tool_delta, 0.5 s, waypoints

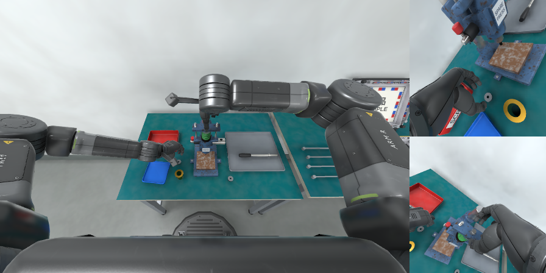R 6 380 361, 0 100 0, -1 0 100, 46, tips 15 16 125, 24 77 125, 6 77 125, -10 40 66, -21 39 59. L -145 632 350, 0 100 0, -50 0 -87, 41, tips 15 -19 125, 24 -75 125, 6 -75 125, -10 -40 66, -21 -39 59. Base. Head 0 52. Camera 1443, 0 79 61, 100 0 0

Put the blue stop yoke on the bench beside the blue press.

R499499524t500500500i500500500m500500500r500500499l500500500 L500501500500500500501t500499500i500501500m500500500r500500499l500500500
